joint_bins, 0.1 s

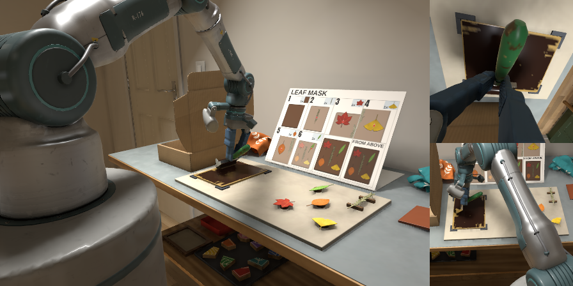R joints -4 59 74 11 49 -66, 687 80 865, -6 15 -99, -88 46 12, 14. Torso joints 243. Base. Camera -199 -444 1176, 81 54 -25, 54 -84 -6

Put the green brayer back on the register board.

133 124 137 128 122 120 11 128 128 128 128
